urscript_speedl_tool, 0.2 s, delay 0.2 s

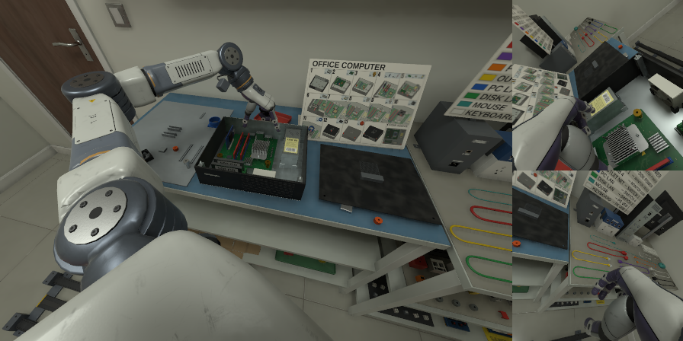R 454 321 -7, 0 100 0, 71 0 70, 37, tips 15 20 124, 24 73 125, 6 73 125, -10 40 66, -22 39 60. L 19 378 544, 0 100 0, -98 0 22, 72, tips 15 12 123, 15 -106 124, 6 -43 77, -10 -40 66, -22 -40 59. Base. Head 45 48. Camera 507, 0 74 67, 100 0 0

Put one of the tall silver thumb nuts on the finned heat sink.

speedl(in_tool([0.000, 0.000, 0.000, 0.00, 0.00, 0.00]), a=5) # right
rq_move(156) # right
set_thumb([0.000, 0.000, 0.000]) # right
set_index([0.000, 0.000, 0.000]) # right
set_middle([0.000, 0.000, 0.000]) # right
set_ring([0.000, 0.000, 0.000]) # right
set_little([0.000, 0.000, 0.000]) # right
speedl(in_tool([0.087, 0.155, -0.005, 0.00, 0.00, 0.00]), a=5) # left
rq_move(121) # left
set_thumb([0.000, -0.091, 0.010]) # left
set_index([0.000, 0.060, 0.009]) # left
set_middle([0.000, 0.000, 0.000]) # left
set_ring([0.000, 0.000, 0.000]) # left
set_little([0.000, 0.000, 0.000]) # left
set_base([0.000, 0.000, 0.00])
set_head([0.00, 0.00])
